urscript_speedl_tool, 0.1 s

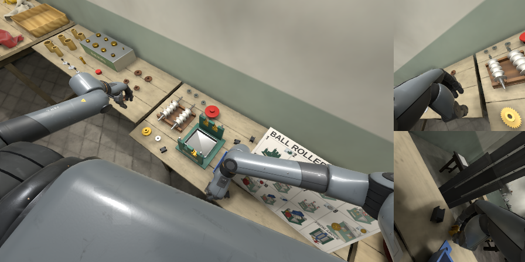R 67 724 128, -29 95 12, -37 0 -93, 12, tips 16 32 123, 25 61 125, 6 60 124, -13 40 60. L -319 578 483, -1 100 0, -21 0 -98, 27, tips 17 -25 124, 26 -69 125, 6 -68 124, -13 -41 66. Base. Head 22 60. Camera 1547, 0 87 50, 100 0 0

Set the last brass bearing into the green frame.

speedl(in_tool([0.000, 0.000, 0.000, 0.00, 0.00, 0.00]), a=5) # right
rq_move(255) # right
set_thumb([0.000, 0.000, 0.000]) # right
set_index([0.000, 0.000, 0.000]) # right
set_middle([0.000, 0.000, 0.000]) # right
set_ring([0.000, 0.010, -0.005]) # right
speedl(in_tool([0.000, 0.000, 0.000, 0.00, 0.00, 0.00]), a=5) # left
rq_move(182) # left
set_thumb([0.000, 0.000, 0.000]) # left
set_index([0.000, 0.000, 0.000]) # left
set_middle([0.000, 0.000, 0.000]) # left
set_ring([0.000, 0.000, 0.000]) # left
set_base([0.000, 0.000, 0.00])
set_head([0.00, 0.00])
